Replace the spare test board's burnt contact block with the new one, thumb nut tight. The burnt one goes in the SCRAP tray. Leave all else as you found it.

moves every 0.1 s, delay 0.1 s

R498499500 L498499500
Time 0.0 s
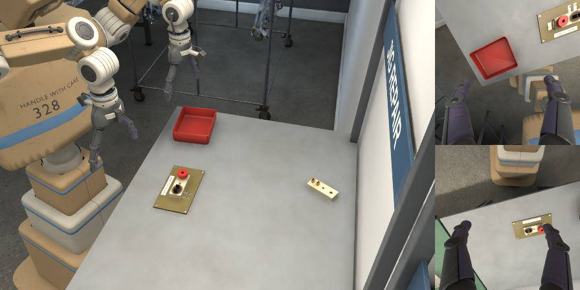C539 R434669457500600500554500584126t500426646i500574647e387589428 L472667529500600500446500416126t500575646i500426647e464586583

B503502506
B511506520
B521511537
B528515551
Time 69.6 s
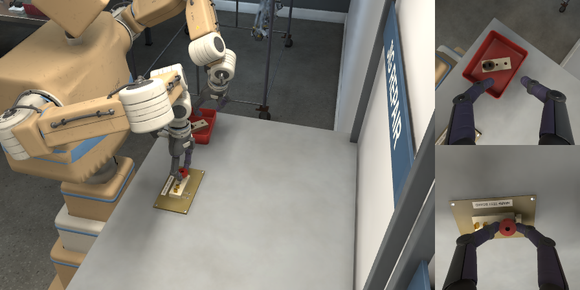C539 R473706475500600500546500589023t500480645i500520646e462615428 L492692531483591539591500541047t500532646i500468647e481599547

R499501500500533500500e502506498
R499501501500520500500
hold
hold
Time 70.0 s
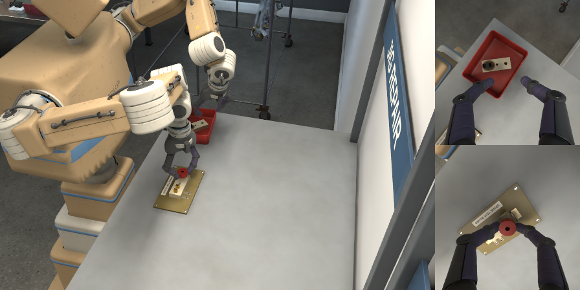C539 R473706475500600500584500555023t500480645i500519646e462616427 L491692531483591539591500541047t500532646i500468647e481599547

R499500500500498500500t500514495i500479492
R499500500500494500500t500505499i500493498
R499501500500486500500t500499500i500501500
R498501500500476500500t500497500i500503500
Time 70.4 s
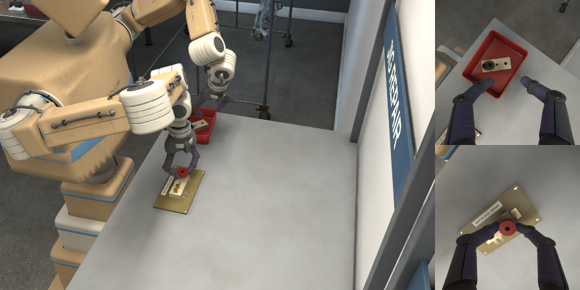C539 R473706475500600500582500557023t500480646i500520646e462616427 L492692531483591539591500541047t500532646i500468647e481599547

R498500500500462500500t500496500i500504500
R499499500500451500500e497491504
R499499500500445500500
R499498500501444500500t500499500
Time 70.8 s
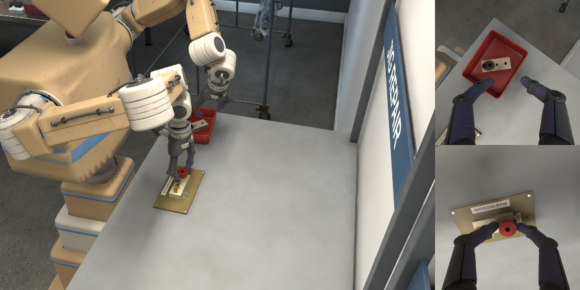C539 R473707475500600500542500591031t500476646i500524646e461614428 L492692531483591539591500541047t500532646i500468647e481599547

R499498500501445500500t500499500i500501501e497491502
R499499500500444500500t500499500i500502501
R499499501500444500500t500499500
R499499501500445500500e496490506
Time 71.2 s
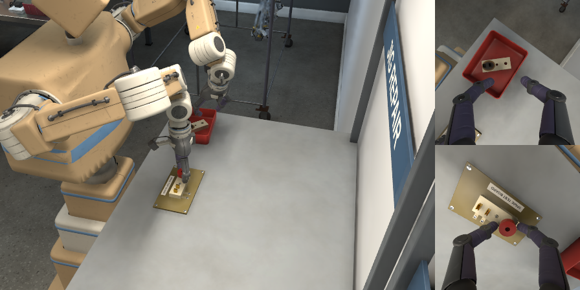C539 R473707475500600500460500592034t500474646i500525646e460610430 L492692531483591539591500541047t500532646i500468647e481599547

R499498500500445500500
R498498500500445500500
R499499500501445500500
R499499499501445500500e495491505
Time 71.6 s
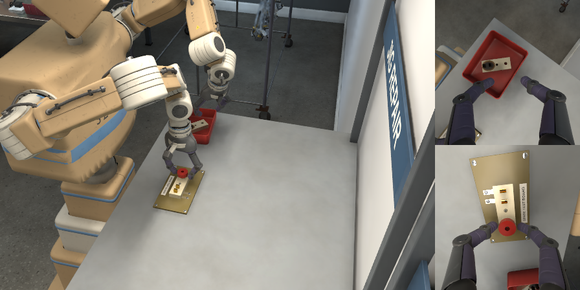C539 R473706475500600500405500532035t500474646i500526647e458605432 L492692531483591539591500541047t500532646i500468647e481599547

R499499500500445500500
R499498500500445500500
R499498500501444500500
R499499500501445500500
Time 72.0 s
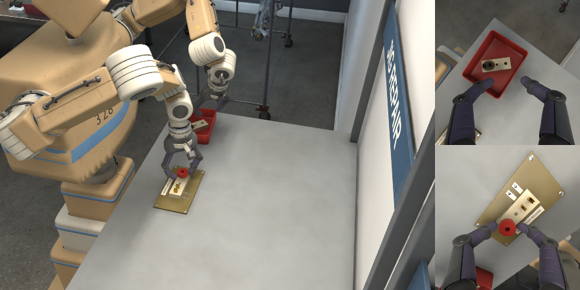C539 R473707475499600500413499451035t500474646i500526647e456602435 L492692531483591539591500541047t500532646i500468647e481599547

R499499500500444500500
R499498500500445499500e498497503
R499498500501445500500e501501499
R499499500500445500500e501501499
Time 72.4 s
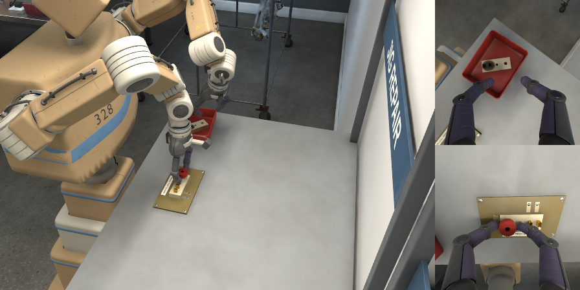C539 R473706475500600500468499405035t500474646i500526647e454599437 L492692531483591539591500541047t500532646i500468647e481599547

R499499500500445500500
R499499500500445500500e501501499
R499498500501444500500
R499499500501447500500t500505500i500495500e502503497
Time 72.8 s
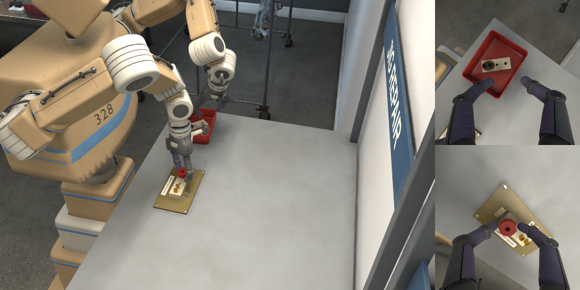C539 R473706475500600499557500418035t500474646i500526647e454599438 L492692531483591539591500541047t500532646i500468647e481599547

R499499500500454500500
R499499500500465500500t500505500i500495500
Rt500503499i500495499
R499499499500501500500t500511496i500483494
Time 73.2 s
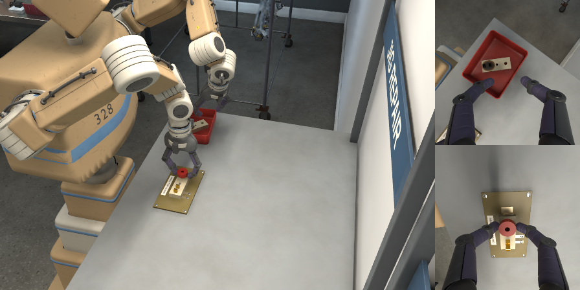C539 R473706475500600500596500472027t500478646i500522647e454599438 L492692531483591539591500541047t500532646i500468647e481599547

R499499499500517500500t500520492i500471487
R499498500500530500500t500522490i500468484
R498498500500542500500t500522491i500469485
R498498500500551500500t500521491i500471486
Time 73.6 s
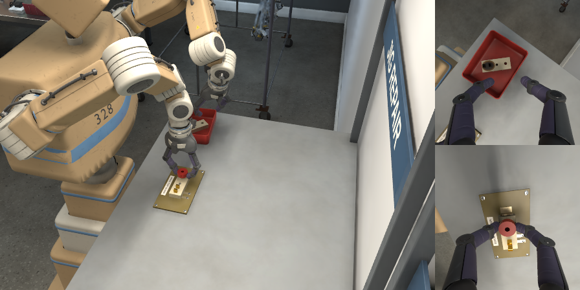C539 R473706475500600500588500453023t500480645i500519646e455600437 L492692531483591539591500541047t500532646i500468647e481599547

R499498500499554500500t500519492i500471487
R499498500499555500500i500472487
R498498500500555499500t500518493i500473488
R498498500500554499500e504508493
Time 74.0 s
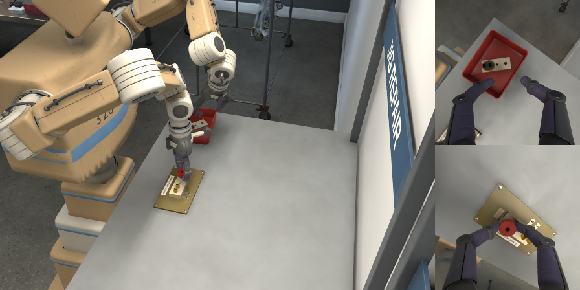C539 R473707475499600500528500404023t500480645i500520646e457604434 L492692531483591539591500541047t500532646i500468647e481599547

R498498500500556500500i500474488
R499498500500555500500i500474489
R499498500500555500500t500517493i500475489
R498498500500555500500e503508497
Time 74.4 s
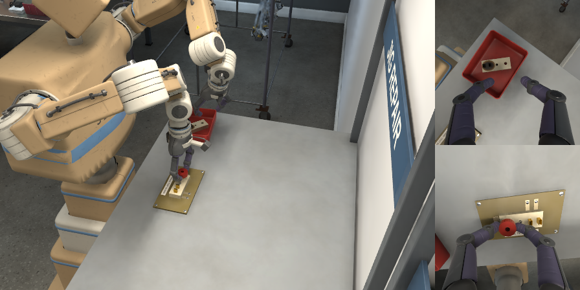C539 R473707475500600500449500414023t500480645i500520646e459608431 L492692531483591539591500541047t500532646i500468647e481599547

R498499501499556500500
R499498501499556500500
R499498500500555500500
R499499500500554500500
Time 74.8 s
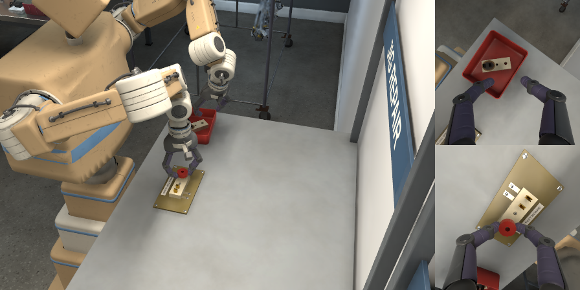C539 R473707475500600500402500480023t500480645i500520646e461612429 L492692531483591539591500541047t500532646i500468647e481599547

R499498501500556500500e503509496
R499498501500555500500
R499498501500556500500e500500500
R499498500500555500500
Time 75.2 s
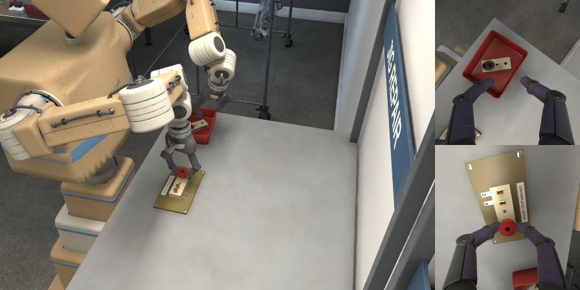C539 R473707475500600500418500558023t500480645i500520646e462616427 L491692531483591539591500541047t500532646i500468647e481599547

R499499500499554500500e500500501
R499499500499556500500e499496502
R499498500500555500500
R499498500500555500500e500500499
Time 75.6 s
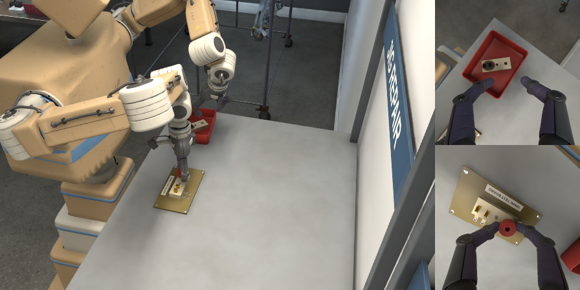C539 R473707475500600500487500599023t500480645i500520646e462615428 L491692531483591539591500541047t500532646i500468647e481599547

R499498500500555500500e500500500
R499498500500553499500t500513496i500481493
R499498500500545500500t500504499i500493498
R499499500500533500500t500499500i500501500e501504500
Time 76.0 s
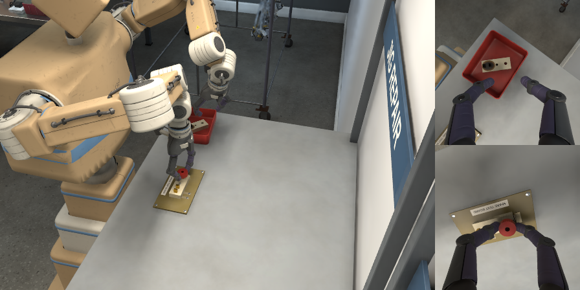C539 R473707475500600500563500577023t500480645i500520646e462616427 L492692531483591539591500541047t500532646i500468647e481599547

R499499500500518500500t500497500i500503500
Rt500496500i500504500
hold
Ri500503500
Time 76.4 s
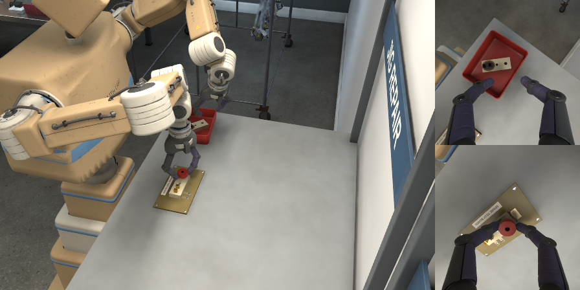C539 R473707475500600500585500553029t500477646i500522646e462617427 L491692531483591539591500541047t500532646i500468647e481599547

R499499500500497500500t500499500
R499499500500485500500t500499500
R499498500500471500500i500501500
R498498500500458499500t500499500
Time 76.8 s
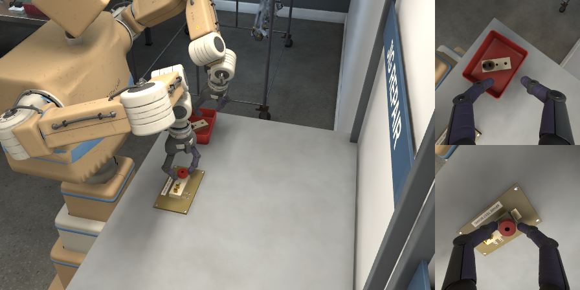C539 R473707475500600500579500561034t500474646i500525647e462617427 L492692531483591539591500541047t500532646i500468647e481599547

R498499500500449500500e497490504
R499499500500446500500
R500498500500445500500
R499498500500446500500
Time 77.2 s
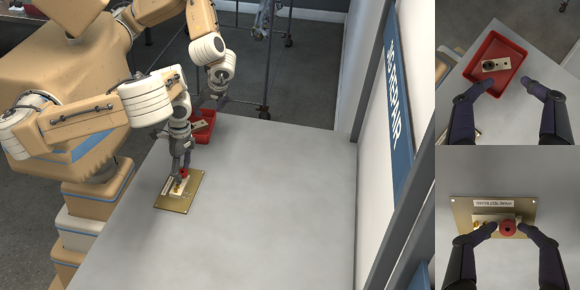C539 R473707475500600500519500598035t500474646i500526647e461613429 L491692531483591539591500541047t500532646i500468647e481599547

R499498500500444500500
R499499500500445500500e496489504
R499499500500444500500
R499498500500444500500
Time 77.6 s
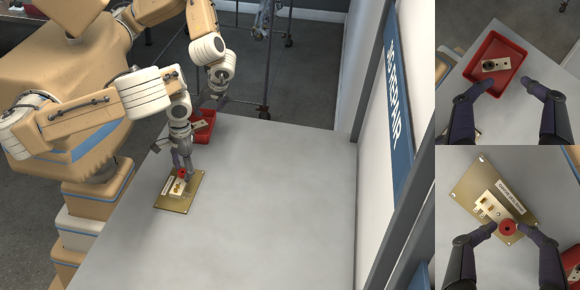C539 R473707475500600500441500581036t500474646i500526647e460609430 L492692531483591539591500541047t500532646i500468647e481599547

R499498500501445500500
R499499500501444500500e496491505
R498499500500445500500
R499498500500444500500
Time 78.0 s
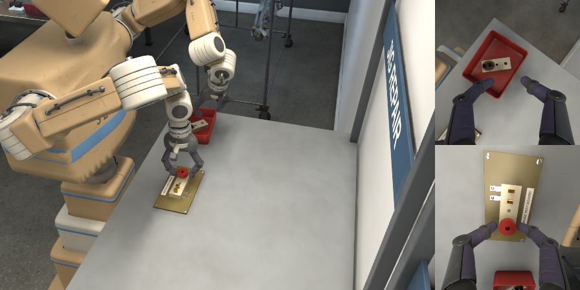C539 R473706475500600500401500511036t500474646i500526647e458605432 L492692531483591539591500541047t500532646i500468647e481599547

R499498500500446500500
R499498500500445500500e495491507
R499499500500445500500
R499499500501445500500
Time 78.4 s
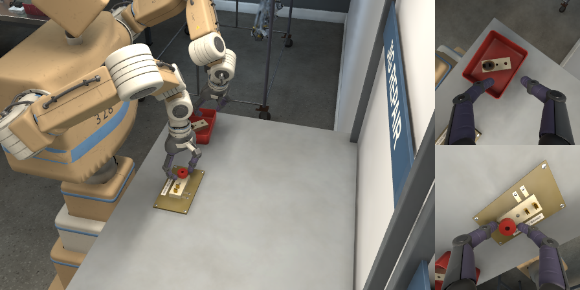C539 R473706475500600500425500434036t500474646i500526647e456601435 L492692531483591539591500541047t500532646i500468647e481599547

R499498500501445500500e498498502
R499498500500445500500
R499499500500445500500e501502499
R499499500501444500500
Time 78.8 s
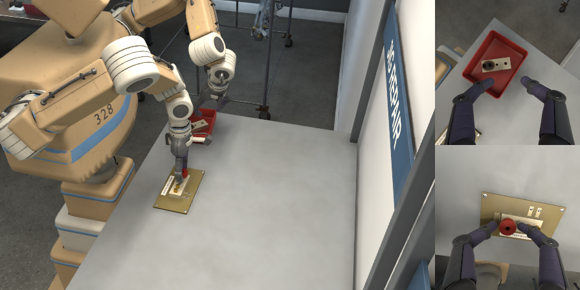C539 R473706475500600500498500400036t500474646i500526647e454599438 L492692531483591539591500541047t500532646i500468647e481599547

R499499500501445500500e501501499
R499498500500444500500e501500500
R499498500500446500500t500505500i500495500
R499499500500455500500
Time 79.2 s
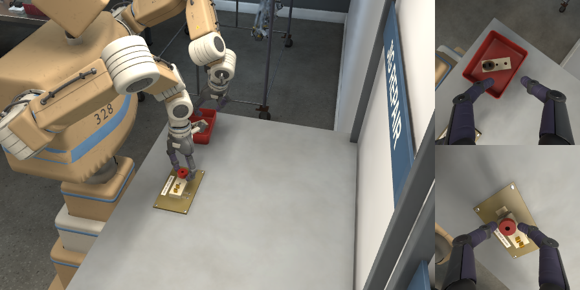C539 R473706475500600500573500432036t500474646i500526647e454599437 L492692531483591539591500541047t500532646i500468647e481599547

R499499499500466500500t500505500i500495500
Rt500501500i500498500
R499499500500500500500t500508497i500488496
R499499500500517500500t500518493i500475489
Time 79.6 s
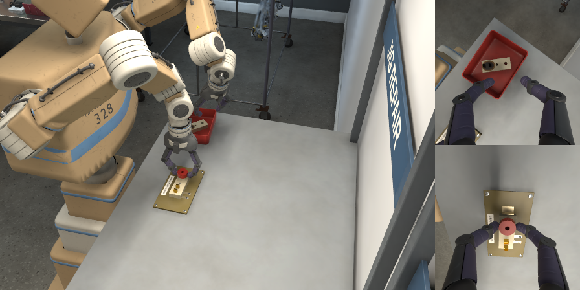C539 R473706475500600500597500475028t500478646i500522647e453597439 L491692531483591539591500541047t500532646i500468647e481599547

R499499500500530500500t500524489i500466482
R499498500500542499500i500468484
R499498500500551499500t500523490i500468484
R499498500500554500500e504507493
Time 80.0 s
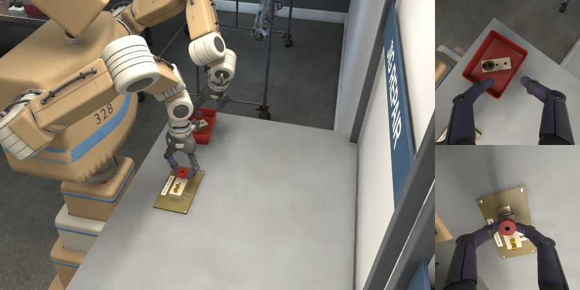C539 R473706475500600500578500438023t500480645i500519646e455599437 L492692531483591539591500541047t500532646i500468647e481599547

R499498500500555500500
R499498500499555500500
R499498500499555500500
R499498500500554499500
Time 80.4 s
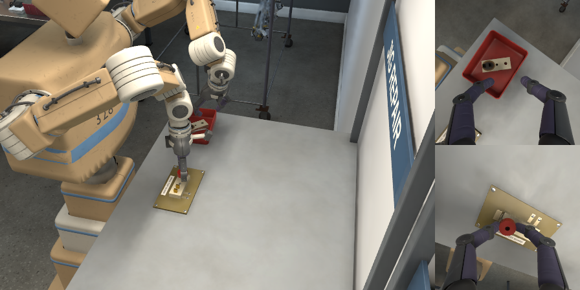C539 R473706475500600500507500400023t500480645i500519646e457603434 L492692531483591539591500541047t500532646i500468647e481599547

R499498500500555499500
R499498500500555500500e504508496
R499498500500556500500
R499498500499554500500
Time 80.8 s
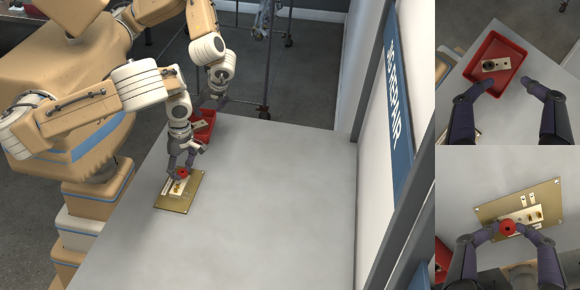C539 R473706475500600500432500427023t500480645i500519646e459607431 L492692531483591539591500541047t500532646i500468647e481599547

R499498500499555500500t500521491i500469485
R499498500500554500500
R499498500500554500500e503509496
R499498500500554500500
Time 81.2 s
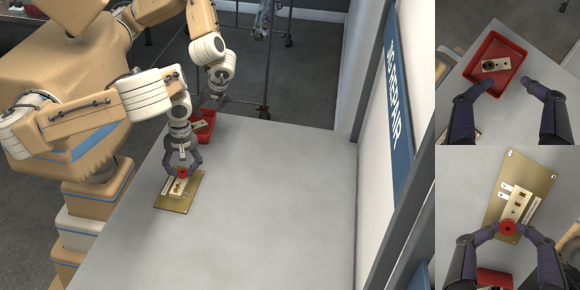C539 R473706475500600500400500500023t500480645i500520646e460611429 L492692531483591539591500541047t500532646i500468647e481599547

R499498500500556500500
R499498500500555500500
R499498500499555500500e501503500
R499498500499555500500e499497502
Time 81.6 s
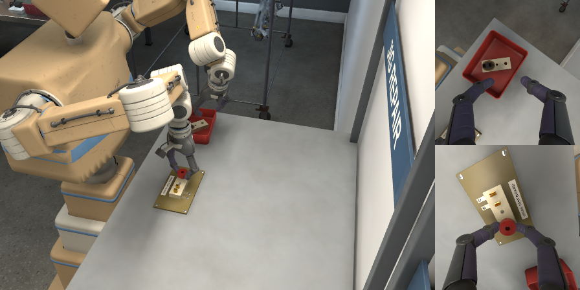C539 R473706475500600501432500573023t500480645i500520646e462615427 L492692531483591539591500541047t500532646i500468647e481599547

R499498500500555500500
R499498500500555500500e500500499
R499498500500556500500e499496501
R499498500500554500500
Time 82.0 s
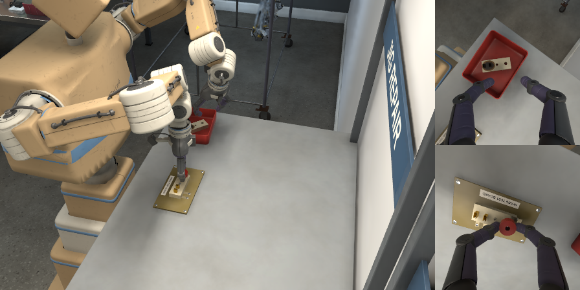C539 R473706475500600500508500600023t500480645i500520646e462615428 L492692531483591539591500541047t500532646i500468647e481599547

R499498500500553500500t500516494i500476490e500500500
R499498500500545500500t500506498i500492497
R499498500500534500500t500499500i500501500e500501501
R499498500500519500500t500497500i500503500
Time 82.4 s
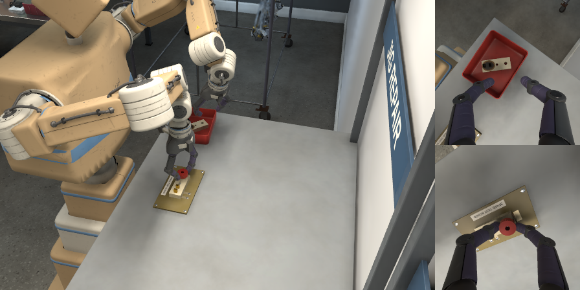C539 R473706475500600500574500567023t500480645i500520646e462615428 L492692531483591539591500541047t500532646i500468647e481599547

Rt500497500i500503500
hold
Ri500502500
R498499500500498500500t500499500i500502500
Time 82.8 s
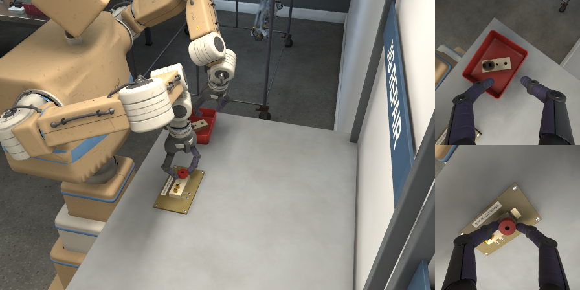C539 R473706475500600500584500554030t500476646i500523646e462615427 L492692531483591539591500541047t500532646i500468647e481599547

R499499500500486500500t500498500
R499499500500471500500i500502500
R499499500500458500500
R499499500500449499500e497491504
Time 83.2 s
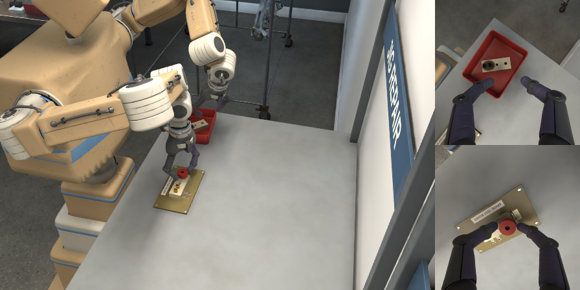C539 R473706475500600500571500571034t500474646i500525646e461614428 L492692531483591539591500541047t500532646i500468647e481599547

R499499500500446499500
R499498500500446500500
R499498500500444501500e497492504
R499499500500444500500
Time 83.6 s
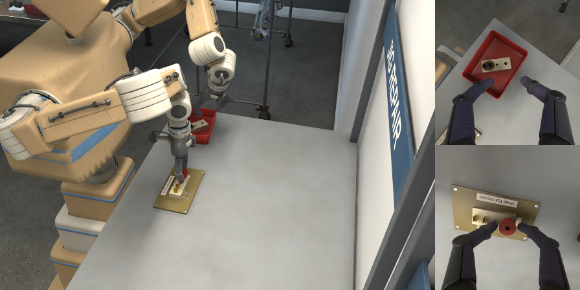C539 R473706475500600500500500600035t500474646i500526646e460611429 L491692531483591539591500541047t500532646i500468647e481599547

R499499500500444500500e496490505
R498498500500445500500
R498498500500444500500
R499499500501444500500e495490506
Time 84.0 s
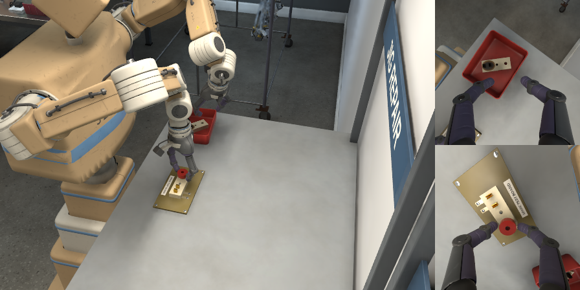C539 R473706475500600500426500567035t500474646i500526646e458606432 L492692531483591539591500541047t500532646i500468647e481599547

R500499500500445500500
R499499500500445500500
R499499500500446500500
R499499500500446500500
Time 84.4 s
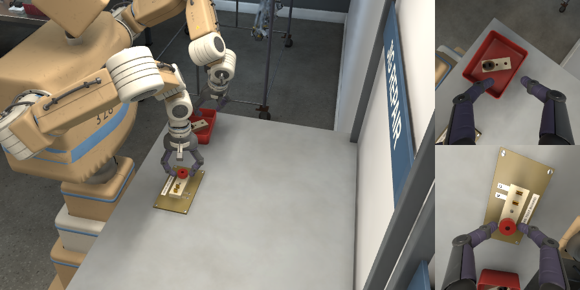C539 R473706475500600500401500489035t500474646i500526646e456602434 L492692531483591539591500541047t500532646i500468647e481599547

R499498500500445500500e495492507
R499498500501444500500
R498499500501446500500e499499502
R499499500500445500500e501501500
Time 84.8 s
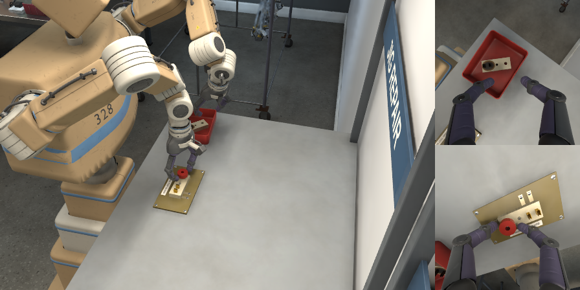C539 R473706475500600500441500419035t500474646i500526646e454599437 L492692531483591539591500541047t500532646i500468647e481599547

R499499500500445500500e502503499
R499499500500445500500
R499499500500445500500e501502499
R499498500500445500500
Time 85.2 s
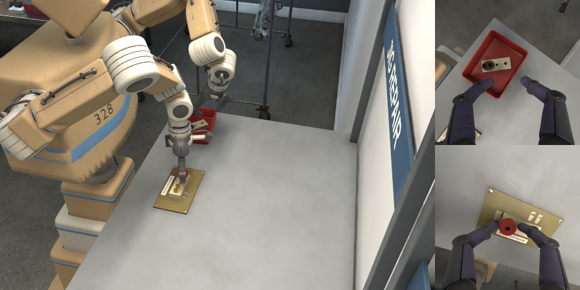C539 R473706475500600500519500402035t500474646i500526646e454599438 L492692531483591539591500541047t500532646i500468647e481599547

R499499500501445500500e502502497
R499499500500447500500t500504500i500496500
R499499500500454500500
R499499500500466500500t500504500
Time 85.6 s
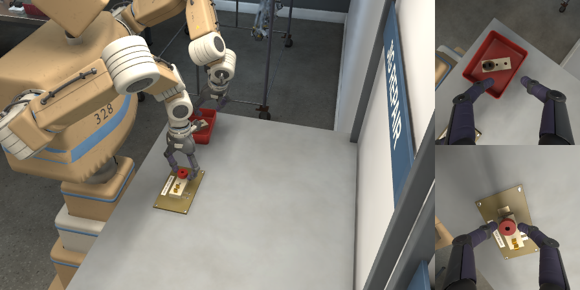C539 R473706475500600500585500447034t500475646i500525646e454599438 L492692531483591539591500541047t500532646i500468647e481599547

Rt500504500i500496500
R499498499500501500500t500499500
R499498499500517500500t500505499i500492498
R499499499500530500500t500519492i500473488
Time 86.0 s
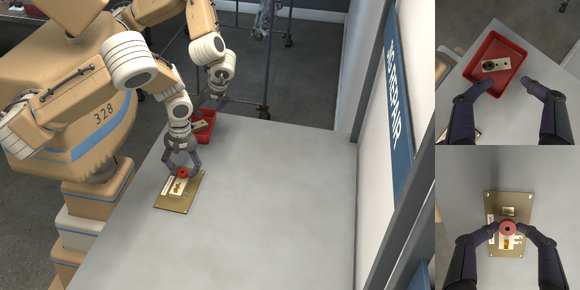C539 R473706475500600500596500473028t500478646i500522646e453598439 L492692531483591539591500541047t500532646i500468647e481599547

R498499500500542500500t500531484i500459476
R499499500500551500500
R499499500500554500500t500528486i500462479
R499498500500555499500t500526488i500463480
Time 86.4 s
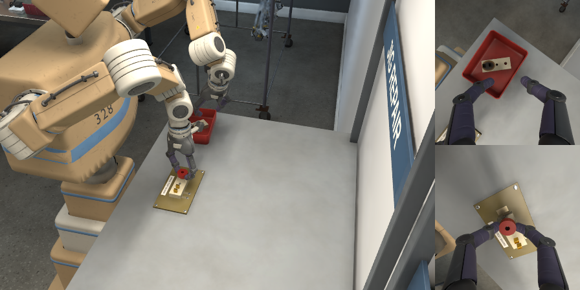C539 R473707475500600500565500424022t500480645i500519645e455601436 L492692531483591539591500541047t500532646i500468647e481599547

R499498500499554499500i500464481
R499498500500555500500t500525488e504508496
R499498500500555500500t500525489i500465482
R499498500500556500500
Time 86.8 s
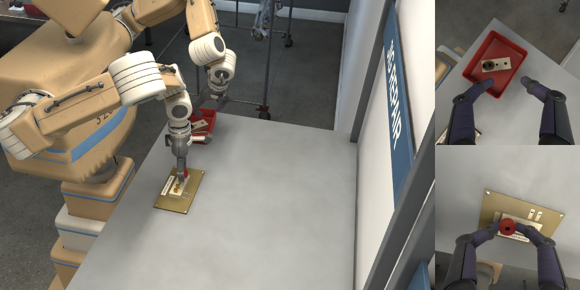C539 R473707475500600500488500401022t500480645i500519645e458604433 L492692531483591539591500541047t500532646i500468647e481599547

R499498500500555500500i500466482
R499498500500556500500
R499498500500554500500t500524489i500466483
R499499500499555500500e503508497
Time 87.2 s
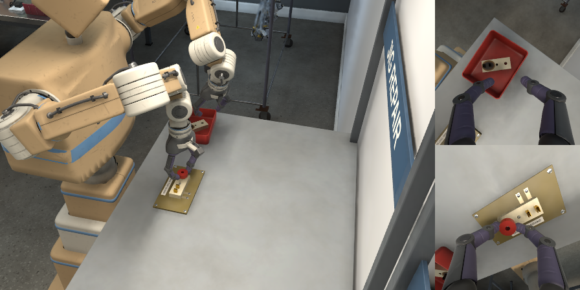C539 R473707475500600500419500442022t500480645i500519645e460609430 L492692531483591539591500541047t500532646i500468647e481599547

R499499500499556500500
R498498500499555500500t500523490i500467484
R498498500500555500500
R499498500500554500500i500468484
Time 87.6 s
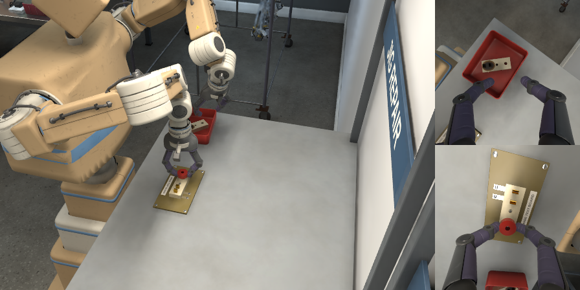C539 R473707475500600500402500521022t500480645i500519646e461613429 L492692531483591539591500541047t500532646i500468647e481599547

R499499500500554500500t500523490e502507498
R498499500500555500500e499498501
R498498500500554500500
R499498500499554500500e501503500
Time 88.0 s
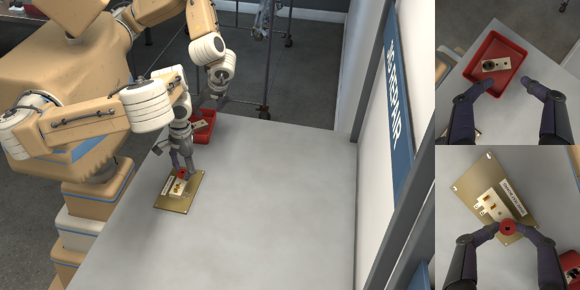C539 R473707475500600500440500580022t500480645i500520646e462615428 L492692531483591539591500541047t500532646i500468647e481599547

R499499500499554500500t500522491i500469485e500498502
R498498500500555500500
R499498500500555500500e500500499
R499499500500554500500t500517493i500476490e499498501
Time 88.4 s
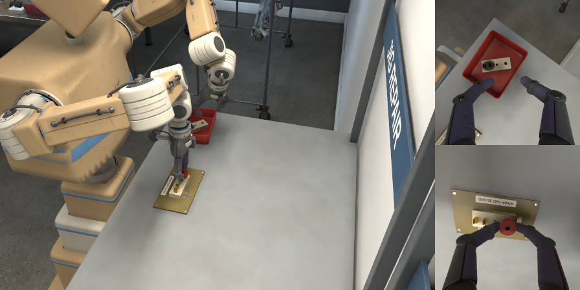C539 R473707475500600500527500596023t500480645i500519646e462615428 L491692531483591539591500541047t500532646i500468647e481599547

R499499501500545499500t500506498i500491497
R499498500500534500500t500499500i500501500
R499499500500518500500t500497500i500503500
R499499500500506500500t500497500i500504500
